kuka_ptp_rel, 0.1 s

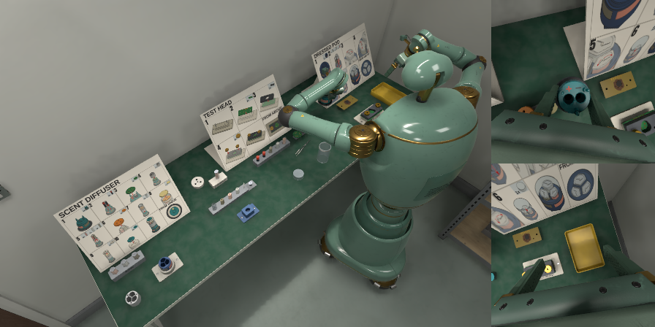R joints 85 61 -53 126 -143 126 5, 465 -266 1048, 34 6 -94, 18 -98 0, 110. L joints 91 36 -78 118 -150 107 30, 510 98 976, 41 -12 -90, -27 -96 0, 53. Torso joints 275. Base. Camera -498 910 2090, 57 -20 -79, -40 -92 -6

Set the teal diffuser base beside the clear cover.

R: PTP_REL {A1 0.14, A2 -0.10, A3 -0.06, A4 0.14, A5 -0.08, A6 0.18, A7 0.11}
L: PTP_REL {A1 -0.02, A2 0.19, A3 0.04, A4 0.20, A5 0.03, A6 -0.03, A7 0.04}
L: GRIP(43.0)
SET_base({forward -1.2, left 1.6, turn_left 0.13})
